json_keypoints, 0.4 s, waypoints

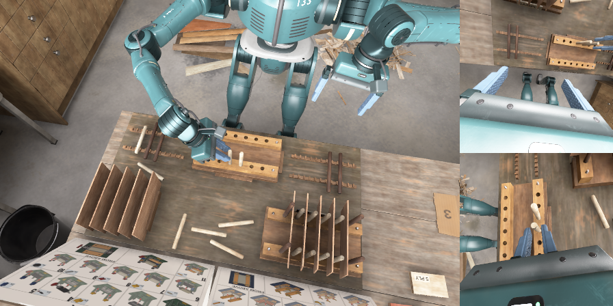R 538 -66 121, -13 56 -82, 98 22 -1, 21. L 412 195 286, 17 -13 -98, -4 -99 13, 110. Base. Camera 893 35 874, -43 -11 -90, -24 97 0
{"right": {"points": [553.6, -133.7, 218.7, 518.2, -70.8, 120.7, 557.8, -62.0, 120.4]}, "left": {"points": [391.3, 211.2, 403.5, 409.7, 131.0, 294.6, 414.6, 259.9, 278.2]}, "base": [0.0, 0.0, 0.000]}

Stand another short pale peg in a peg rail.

{"right": {"points": [554.8, -138.3, 234.8, 519.4, -75.6, 136.7, 559.0, -66.8, 136.4]}, "left": {"points": [391.3, 211.2, 403.7, 409.6, 131.0, 294.8, 414.6, 259.9, 278.3]}}
